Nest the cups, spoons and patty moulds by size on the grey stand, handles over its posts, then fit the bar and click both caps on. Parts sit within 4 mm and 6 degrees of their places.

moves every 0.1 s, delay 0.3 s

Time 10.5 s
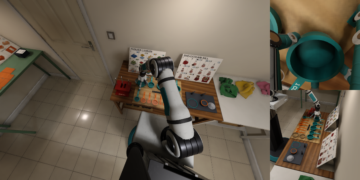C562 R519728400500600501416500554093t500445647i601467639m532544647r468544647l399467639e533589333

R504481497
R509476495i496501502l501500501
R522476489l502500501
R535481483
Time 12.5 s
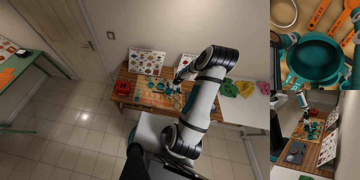C562 R596715365499600500416499555093t500445646i594469643m532544646r468544647l406469642e576564318

R551497477
R551497476
R552498475
R552498476
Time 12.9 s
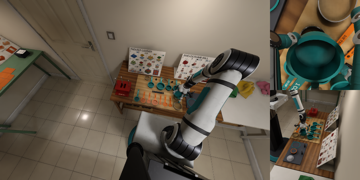C562 R618714355500600500416499555093t500445646i594469643m532544646r468544647l406469642e589563312

R549498477
R545498479
R539498482
R531500486
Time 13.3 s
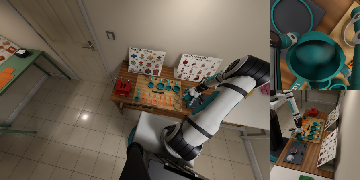C562 R640713345499600500416499555093t500445646i594469643m532544646r468544647l406469642e600565304

R520504490
R511506494
R504504497
hold
